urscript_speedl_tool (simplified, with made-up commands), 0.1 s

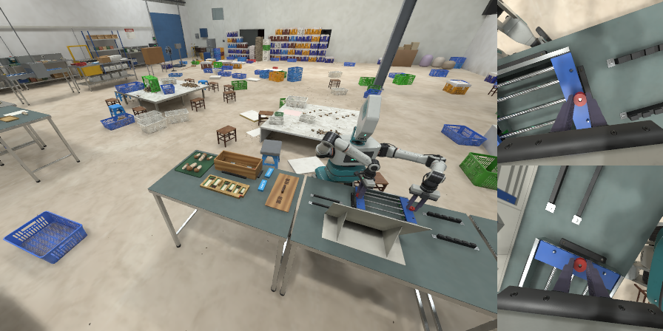R 758 937 908, 0 100 0, 12 0 99, 29. L 1040 937 789, 0 100 0, 85 0 -53, 29. Base. Camera 1007, -1 59 80, 100 1 0

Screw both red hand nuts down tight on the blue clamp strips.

right: speedl(in_tool([0.000, 0.000, 0.000, 0.00, 0.00, 0.00]), a=5)
right: rq_move(168)
left: speedl(in_tool([0.000, 0.000, 0.000, 0.00, 0.00, 0.00]), a=5)
left: rq_move(168)
set_base([0.000, 0.000, 0.00])
